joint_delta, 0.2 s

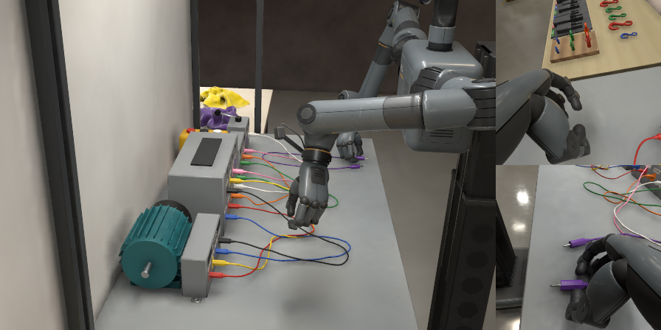R joints 46 111 -118 111 -19 40 65, 203 -378 -2, -37 11 -92, 47 88 -8, 10, tips 18 28 107, 26 65 108, 6 44 75, -13 40 67. L joints 106 121 -116 123 -115 82 -41, 410 471 203, 37 -6 -93, 29 -94 17, 10, tips 17 -28 108, 26 -65 109, 6 -44 75, -13 -41 67. Torso joints 728. Base. Camera 388 1640 847, 9 -91 -40, -99 -11 1

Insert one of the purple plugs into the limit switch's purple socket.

R499497499498502498497495t500505498i500495498m500500497r500500498 L500499501500500501501501t500500500i500500500m500500500r500500500 B500500500
